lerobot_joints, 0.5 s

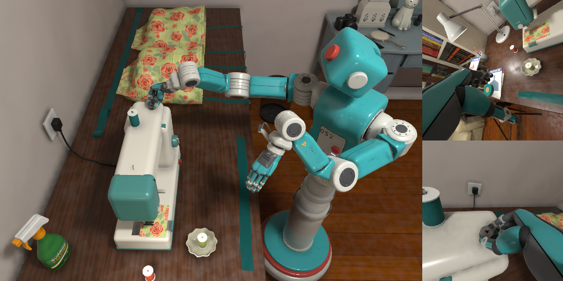R joints 80 57 -30 63 26 -84 81, 439 -455 303, 58 2 -81, 5 -100 2, 7, tips 10 19 82, 10 44 83, 4 29 42, -6 27 37, -14 28 34. L joints 86 -11 -36 76 19 -116 43, 414 -39 303, 0 0 -100, -100 0 0, 63, tips 10 8 81, 14 -69 82, 3 -70 83, -8 -70 80, -19 -69 68. Torso joints 336. Camera 843 225 987, -47 -48 -74, -72 70 0
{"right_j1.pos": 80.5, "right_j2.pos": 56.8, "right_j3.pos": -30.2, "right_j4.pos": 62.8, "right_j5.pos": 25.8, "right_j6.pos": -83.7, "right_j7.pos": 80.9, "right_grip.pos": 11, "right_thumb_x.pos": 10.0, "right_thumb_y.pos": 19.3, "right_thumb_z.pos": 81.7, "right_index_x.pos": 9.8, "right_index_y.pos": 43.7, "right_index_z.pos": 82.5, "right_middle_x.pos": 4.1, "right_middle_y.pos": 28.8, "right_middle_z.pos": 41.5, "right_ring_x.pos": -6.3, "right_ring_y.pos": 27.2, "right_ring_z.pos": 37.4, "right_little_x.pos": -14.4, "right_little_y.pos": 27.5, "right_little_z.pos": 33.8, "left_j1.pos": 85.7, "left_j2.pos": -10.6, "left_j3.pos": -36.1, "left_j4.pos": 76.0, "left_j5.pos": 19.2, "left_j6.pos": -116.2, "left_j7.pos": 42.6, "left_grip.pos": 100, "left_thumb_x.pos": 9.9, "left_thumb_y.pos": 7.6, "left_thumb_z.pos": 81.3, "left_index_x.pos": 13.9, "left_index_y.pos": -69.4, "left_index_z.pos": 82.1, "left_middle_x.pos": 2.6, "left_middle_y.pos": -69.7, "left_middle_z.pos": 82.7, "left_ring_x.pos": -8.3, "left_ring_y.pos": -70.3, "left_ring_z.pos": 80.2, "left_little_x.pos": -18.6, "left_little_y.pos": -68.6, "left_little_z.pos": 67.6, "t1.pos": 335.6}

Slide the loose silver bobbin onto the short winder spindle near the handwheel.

{"right_j1.pos": 80.5, "right_j2.pos": 56.7, "right_j3.pos": -30.2, "right_j4.pos": 62.8, "right_j5.pos": 25.8, "right_j6.pos": -83.7, "right_j7.pos": 80.9, "right_grip.pos": 34, "right_thumb_x.pos": 9.9, "right_thumb_y.pos": 9.1, "right_thumb_z.pos": 82.0, "right_index_x.pos": 9.6, "right_index_y.pos": 53.2, "right_index_z.pos": 82.2, "right_middle_x.pos": 4.1, "right_middle_y.pos": 28.8, "right_middle_z.pos": 45.5, "right_ring_x.pos": -6.3, "right_ring_y.pos": 25.2, "right_ring_z.pos": 39.4, "right_little_x.pos": -14.4, "right_little_y.pos": 26.5, "right_little_z.pos": 35.8, "left_j1.pos": 85.8, "left_j2.pos": -10.6, "left_j3.pos": -36.1, "left_j4.pos": 76.0, "left_j5.pos": 19.3, "left_j6.pos": -116.2, "left_j7.pos": 42.6, "left_grip.pos": 100, "left_thumb_x.pos": 9.9, "left_thumb_y.pos": 7.6, "left_thumb_z.pos": 81.3, "left_index_x.pos": 13.9, "left_index_y.pos": -69.4, "left_index_z.pos": 82.1, "left_middle_x.pos": 2.6, "left_middle_y.pos": -69.7, "left_middle_z.pos": 82.7, "left_ring_x.pos": -8.3, "left_ring_y.pos": -70.3, "left_ring_z.pos": 80.2, "left_little_x.pos": -18.6, "left_little_y.pos": -68.6, "left_little_z.pos": 67.6, "t1.pos": 335.6}
